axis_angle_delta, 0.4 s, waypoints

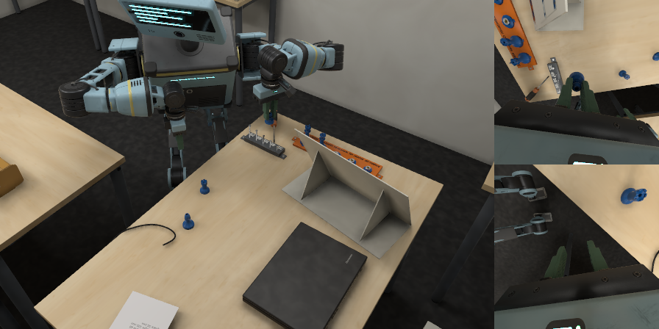R 385 -75 867, 0 0 -100, 99 12 0, 40. L 461 241 1012, 1 0 -100, 36 -93 1, 17. Base. Camera 1614 -23 1898, -72 12 -69, 16 99 0

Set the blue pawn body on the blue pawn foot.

right position: 0.0 0.0 0.0; rotation: -0.49 0.87 0.08 0.1
left position: 0.2 9.5 -1.8; rotation: 0.01 0.02 1.00 25.2; gripper: 0.0
base: 0.0 0.0 0.0
